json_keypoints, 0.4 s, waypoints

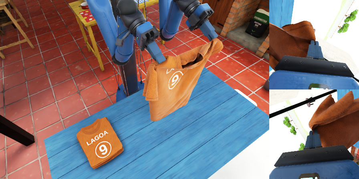R 559 -199 1322, 89 0 -45, -44 18 -88, 3. L 558 69 1302, 90 0 -44, 44 18 88, 2. Base. Camera 863 -468 1676, -55 28 -79, 54 84 -7
{"right": {"points": [451.7, -199.3, 1375.7, 564.2, -201.4, 1332.3, 553.9, -197.3, 1311.7]}, "left": {"points": [450.9, 68.8, 1354.8, 563.4, 70.9, 1311.5, 553.6, 66.9, 1291.8]}, "base": [0.0, 0.0, 0.000]}

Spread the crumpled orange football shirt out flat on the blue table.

{"right": {"points": [451.3, -198.3, 1377.7, 563.6, -200.3, 1334.3, 554.8, -196.8, 1316.2]}, "left": {"points": [450.5, 68.7, 1357.3, 563.2, 70.8, 1314.8, 553.9, 66.9, 1295.5]}}
